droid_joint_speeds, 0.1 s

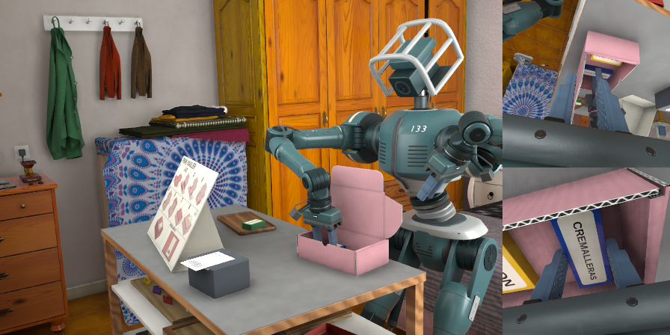R joints 94 20 -107 96 -78 77 70, 403 -47 26, -18 -1 -98, 5 -100 0, 45. L joints 135 85 -119 129 -53 74 135, 321 228 211, 3 -58 -82, 100 6 0, 24. Torso joints 366. Base. Camera 1399 977 503, -58 -80 -16, -81 59 -5

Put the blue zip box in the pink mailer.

[0.00, 0.01, 0.00, 0.00, 0.00, 0.01, -0.01, 0.53, 0.01, 0.01, 0.01, 0.01, 0.00, 0.01, 0.01, 0.78, -0.001, 0.000, 0.000, 0.00]
